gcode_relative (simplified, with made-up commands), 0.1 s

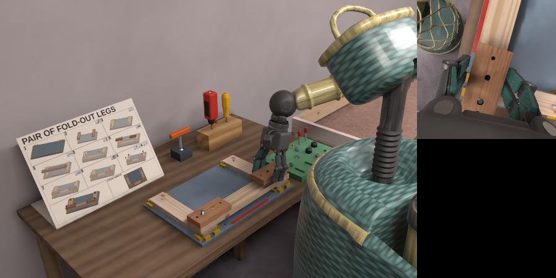R 578 -139 79, -5 29 -95, 98 19 0, 69. Camera -418 644 862, 77 -44 -46, -52 -85 -5

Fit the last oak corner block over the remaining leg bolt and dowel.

G91 G1 X0.2 Y0.3 Z2.4 A-0.9 B-0.2 C0.0 S69.5
